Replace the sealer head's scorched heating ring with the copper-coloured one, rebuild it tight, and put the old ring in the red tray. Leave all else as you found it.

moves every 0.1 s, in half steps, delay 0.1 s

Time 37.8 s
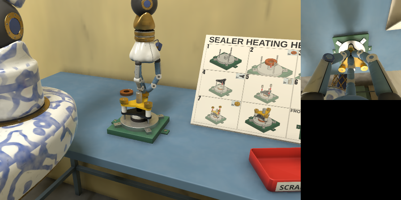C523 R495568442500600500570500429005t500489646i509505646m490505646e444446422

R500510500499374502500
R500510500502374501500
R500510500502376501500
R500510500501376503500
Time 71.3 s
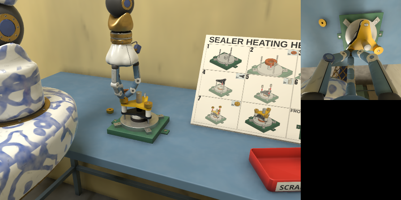C523 R480568430500600500537500407006t500489647i510506646m490505647e445436404

R500514500500542500500
R500514500498480499500
R500510500498422499500
R501510498499386502500e530502483
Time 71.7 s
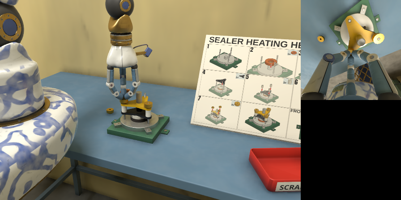C523 R480569430501600500523500403006t500490646i509506646m490505646e445437405

R501510498499376502500e533502480
R499510497500376500500i500499501
R498510499500374500500
R499510497499376502500
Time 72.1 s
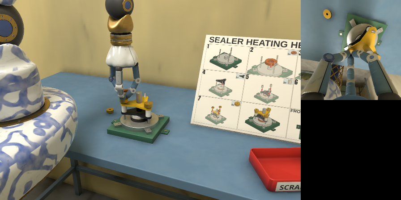C523 R480569430501600501590500456005t500490646i509506646m490505646e450436400

R499510497499374502500t500499501i501499501
R499510497499374502500m501501501
R499510497499376502500
R501510498500376500500
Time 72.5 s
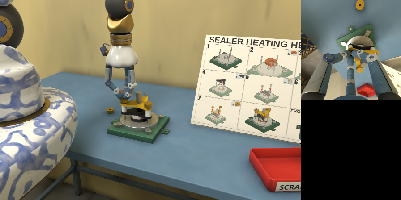C523 R480569430500600501590499543005t500490646i509506647m491505646e454436396

R501510498500376500500
R499510497497376501500t500498501
R501510498497374501500
R501510498499374502500e536510479
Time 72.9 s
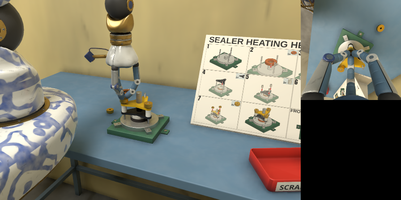C523 R480569430501600500522500597005t500490647i509506647m491505647e458437392

R501510498500376500500m500501501e537512477
R501510498500374500500e535512481
R501510498499376502500m499502501
R501510498499374502500
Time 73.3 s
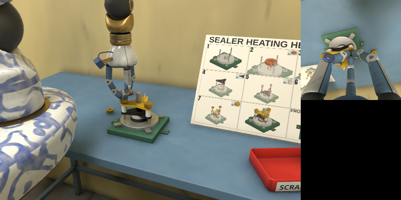C523 R479569430500600500438500578005t500489647i509505647m491505647e465438387

R501510498500376500500
R501510498500406500500
R501510498500454500500
hold
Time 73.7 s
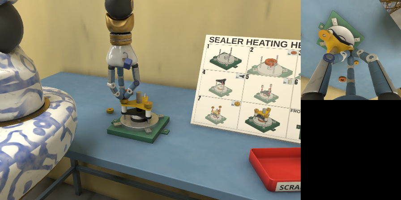C523 R479569430500600500401500516005t500490647i509506647m491505647e469440383

Rt500497501
Rm499503501
R502510501500468500500
R502510501500420500500i502499501
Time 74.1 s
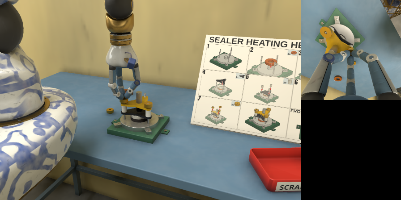C523 R479569430500600500401500512005t500489646i509505647m491504646e469440383

R502510501500386500500
R502510501500378500500m499504501
R502508501500406500500
R502508501500454500500
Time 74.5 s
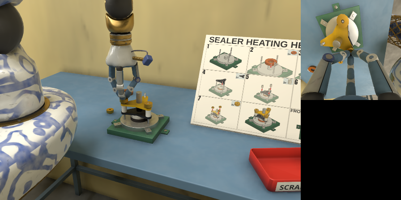C523 R479569430500600500420500440005t500489646i509505646m491505646e475444378

hold
hold
R502500501502498501500
R502492501502506501500m498503501
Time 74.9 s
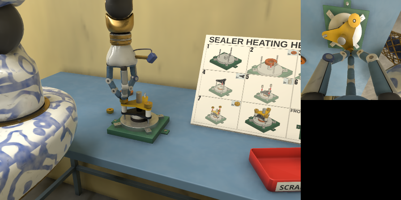C523 R479569430500600500427500432005t500489646i509505647m491506646e475444377

R502490501500548500500i502500500e484490501
R500494500500594500500t500501500i500501500m500498500e475484517
R500498500500614500500t500502499i499501499
R500500500500622500500
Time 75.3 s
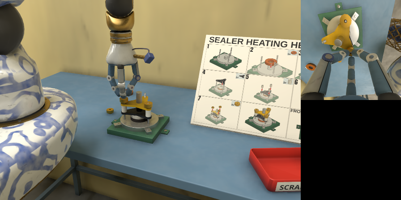C523 R479567430500600500404500471009t500487647i511505647m489507647e471441380

R500500500498622499500
R500500500498620499500
R502500501500620500500
R500500500500622500500
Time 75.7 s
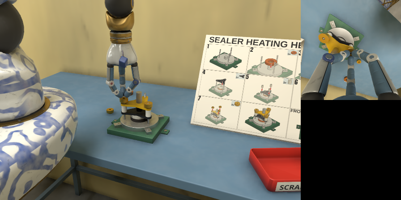C523 R480567430500600500418500557006t500489646i510505646m490506647e464438386

R500500500500622500500
R500500500498620499500
R500500500498622499500
R500498500500620500500
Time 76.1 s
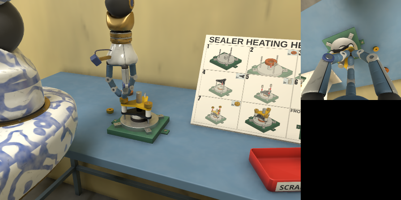C523 R480567430500600500494500600006t500489646i510505646m490506647e458436391

R500500500500620500500e483498512
R501500498500622500500
R501500498500622500500
R500500500498620499500
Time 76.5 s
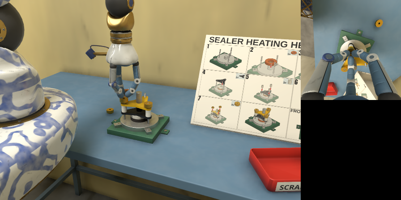C523 R480567430500600500574500567006t500489646i510505646m490506647e454436394

R500500500498620499500
R500500500501622498500
R498500499501622498500
R500500500500620500500
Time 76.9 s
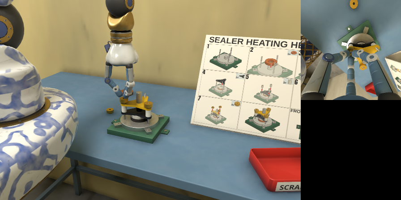C523 R480567430500600500599500484006t500489646i510505646m490506647e450436398

R500500500500620500500
R500500500498620499500
R500500500498622499500e486500516
R500502500500612500500
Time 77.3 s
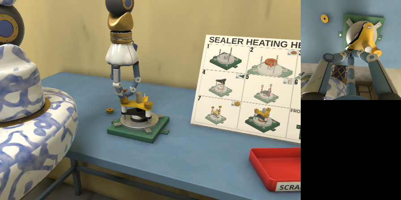C523 R480567430500600500549500413006t500489646i510505646m490506647e447436401

R501510498501570498500
R500516500499518497500
R500512500500454500500
R500510500499404502500
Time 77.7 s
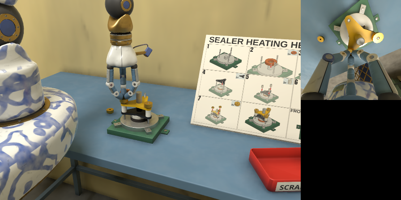C523 R480569430501600500514500401006t500489646i509506646m491506646e447436403

R500508500499380502500
R500508500500376500500t500500501i500500501
R500510500500376500500
R500510500499374502500
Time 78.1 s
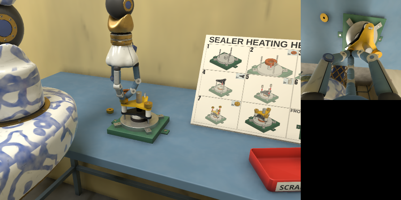C523 R480568430501600500583499444005t500490646i509506646m491505646e450436399

R498510499499374502500t500499501
R498510499499376502500i501499501
R498510499499376502500e532506482
R499510497499374502500t500498501
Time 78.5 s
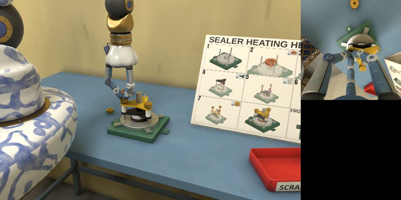C523 R480568430501600500595499530005t500490646i509506646m490506646e455436395

R499510497499374502500
R499510497499374502500i501498501
R501510498499376502500t500498501
R501510498499376502500i502498501
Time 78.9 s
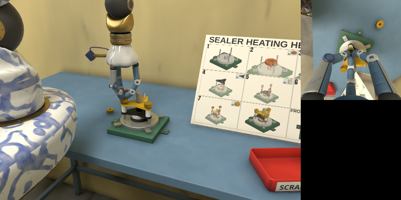C523 R480568430501600500535500594005t500490646i509506647m490505646e460437391

R499510497499374502500
R501510498500374500500t500498501
R501510498500376500500t500497501e537514477
R501510498500376500500e540518474
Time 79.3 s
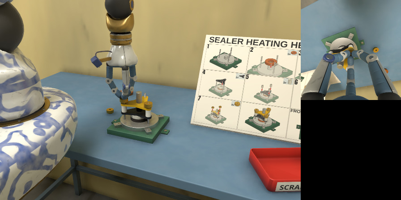C523 R479568430501600500448500586005t500490647i509506647m490505646e465439386

R501510498499376502500i503498501
R503510499500384500500
R503510499500424500500m501502501
R503510499500470500500
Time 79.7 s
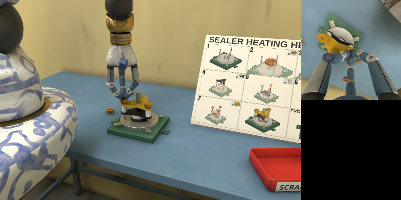C523 R479568430500600500402500520005t500489646i509505646m490505646e471441381

hold
Ri503498501
R503510499500490500500
R503510499500448500500i504499501
